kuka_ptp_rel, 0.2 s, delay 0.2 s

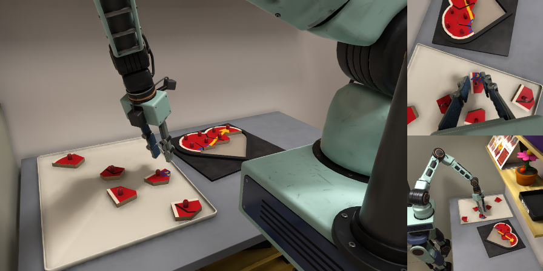R joints -68 60 -53 110 47 34 48, 493 134 864, 19 -28 -94, -82 -57 0, 32. Torso joints 409. Base. Camera -178 370 1227, 80 -43 -41, -47 -88 2

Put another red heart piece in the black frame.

PTP_REL {A1 0.12, A2 -0.23, A3 0.45, A4 0.22, A5 0.12, A6 -0.62, A7 -0.54}
